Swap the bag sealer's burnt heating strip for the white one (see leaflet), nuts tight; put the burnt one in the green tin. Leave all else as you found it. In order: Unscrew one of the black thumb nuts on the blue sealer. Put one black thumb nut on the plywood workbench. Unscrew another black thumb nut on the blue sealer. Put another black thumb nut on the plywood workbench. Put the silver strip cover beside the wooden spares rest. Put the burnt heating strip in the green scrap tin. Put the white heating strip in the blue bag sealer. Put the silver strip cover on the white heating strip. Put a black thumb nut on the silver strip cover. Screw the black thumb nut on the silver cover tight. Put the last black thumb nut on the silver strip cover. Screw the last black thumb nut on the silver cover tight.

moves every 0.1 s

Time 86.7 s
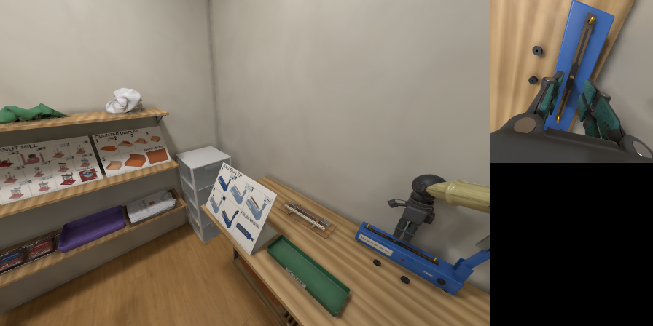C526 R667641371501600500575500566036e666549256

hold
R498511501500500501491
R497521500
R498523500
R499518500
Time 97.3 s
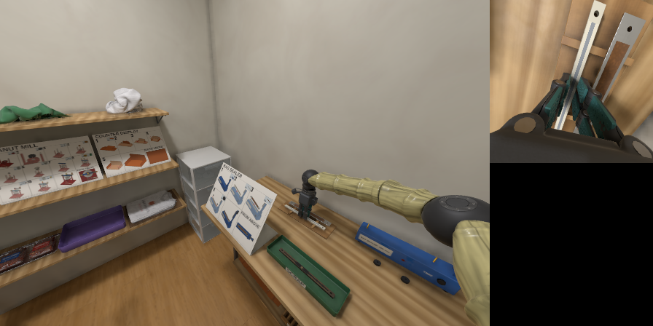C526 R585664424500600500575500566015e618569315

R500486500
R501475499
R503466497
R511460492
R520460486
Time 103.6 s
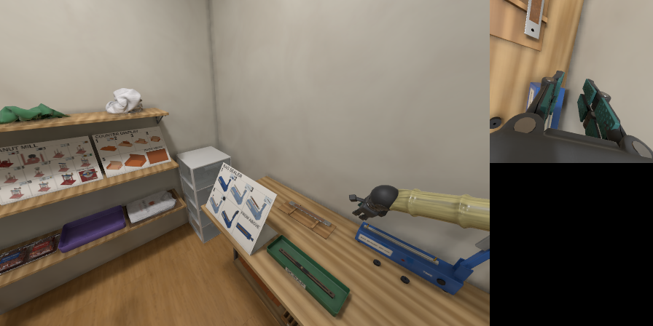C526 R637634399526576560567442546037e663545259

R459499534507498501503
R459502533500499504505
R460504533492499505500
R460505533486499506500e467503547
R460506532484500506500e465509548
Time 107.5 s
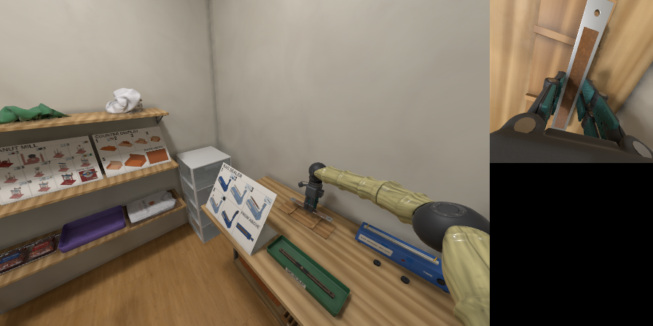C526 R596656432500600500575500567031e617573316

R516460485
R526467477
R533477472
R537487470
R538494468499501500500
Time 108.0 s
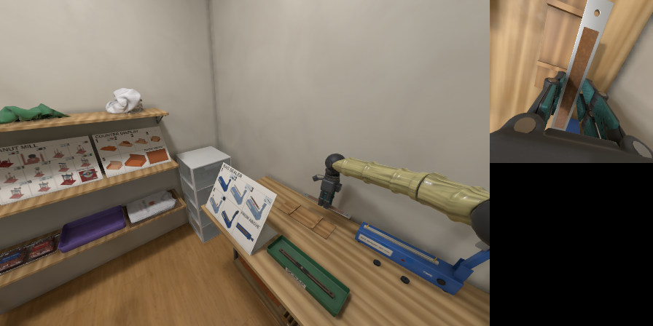C526 R610641419500600501574499567031e633562303

R538498467
R538500467
R538500467
R538500468
R538499468
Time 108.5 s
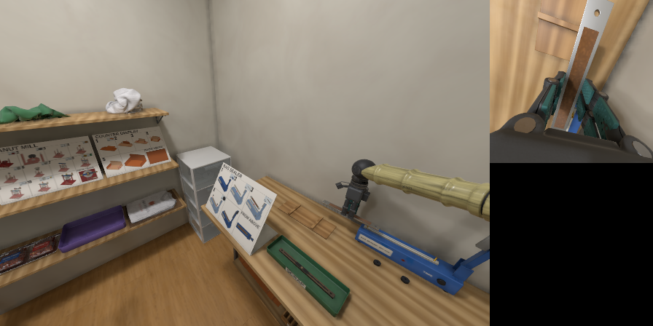C526 R632641401500600500575499566031e650558285

R538499468
R538500467
R538500467
R537500468
R536500469
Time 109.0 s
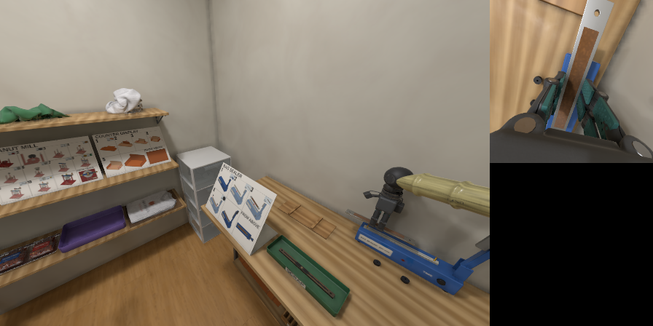C526 R653641383500600500575500566031e663558266

R533502472
R528504476
R519507483
R511508490
R505506496500500500500
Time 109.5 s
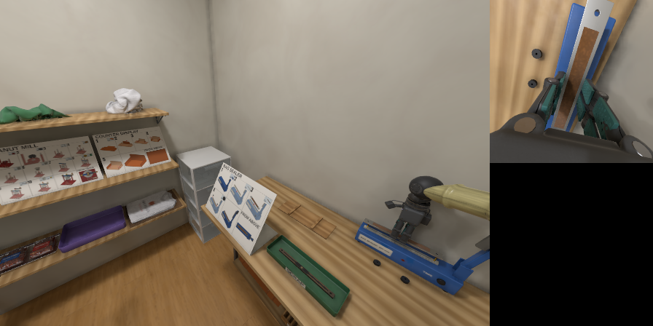C526 R666644371500600500575500566031e669559254

hold
hold
hold
R499500500
hold
hold
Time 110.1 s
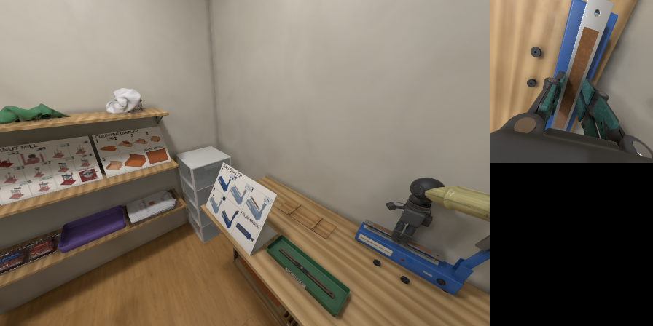C526 R666645371500600500575500566031e669560254

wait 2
R500501500500501500500
R500503500
R500505500
R499505500
R499505500
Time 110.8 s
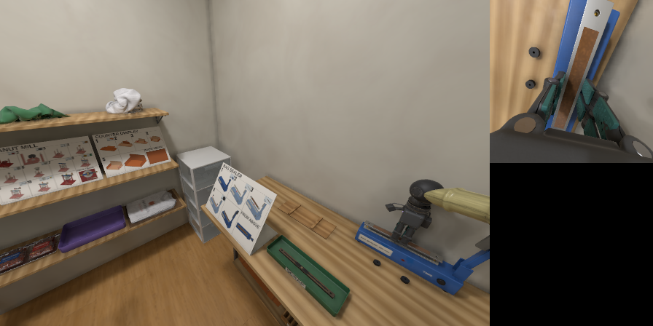C526 R667647371500600500576500566031e669561254

R499504500
R500504500
R500505500
R500505500
R499504500
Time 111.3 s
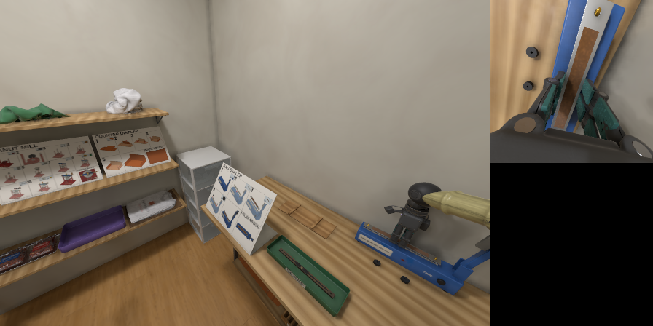C526 R667650371500600500576500566031e669562255

R499503500
hold
hold
R500500500500500500511
hold
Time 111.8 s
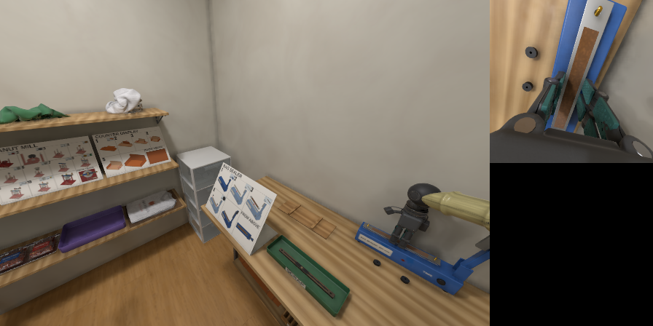C526 R667651371500600500576500566038e669562255

hold
R499499500
hold
R499493500
R499486500
R498479495500500500497
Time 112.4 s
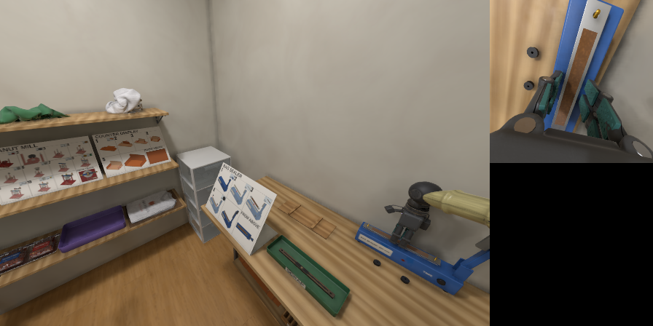C526 R667648371500600500576500566042e669561254

R495477487500500500496
R491482474
R488489463
R486497458
R485504458
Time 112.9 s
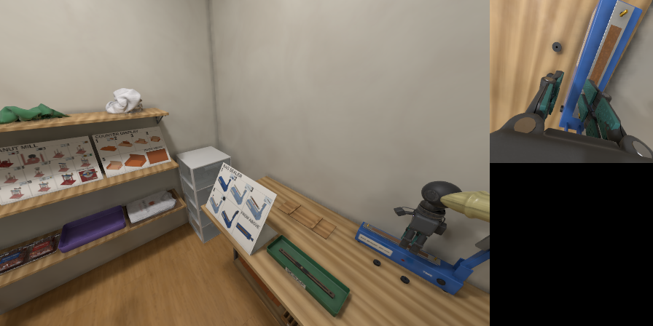C526 R662640356500600501576499565038e674555239

R487517464
R490528471499500500497
R493534482
R497533492e503515500
R498526498e502514503
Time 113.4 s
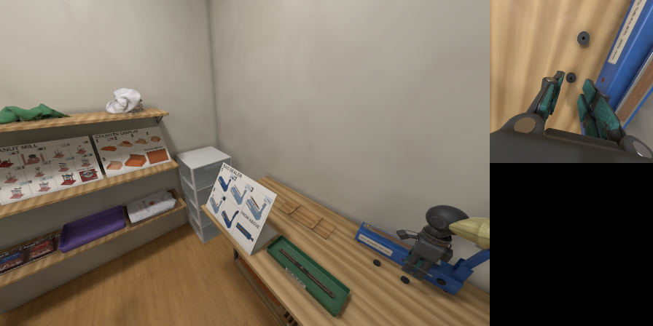C526 R657654343501600500576499566035e677560230

R499519499
R499509500
R499504500
hold
hold
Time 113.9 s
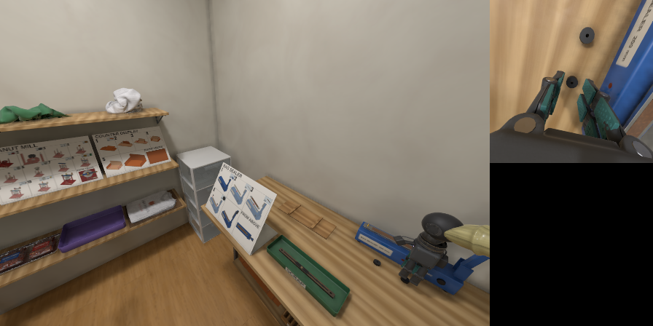C526 R657660343500600500576500566035e677563231

hold
R500509501500499500497
R499517502
R499519501
R500515500
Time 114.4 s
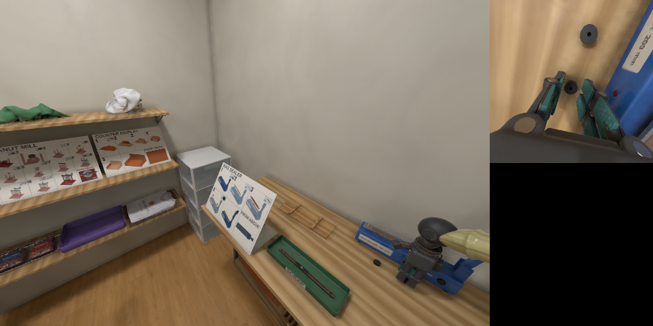C526 R657667343500600500575500566032e677565233

R499508500
R499502500
hold
R500499500500500500485
hold
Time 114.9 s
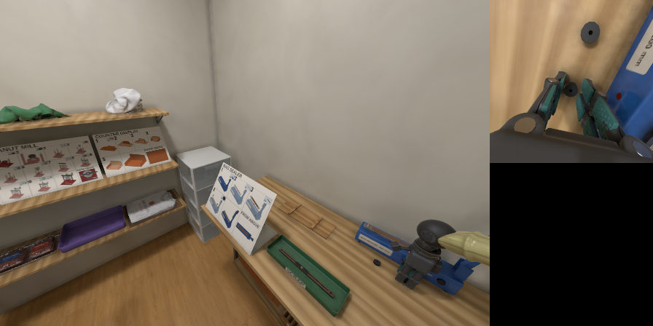C526 R657668343500600500575500566023e677566234

hold
R499500500500500500493
hold
hold
R499487500
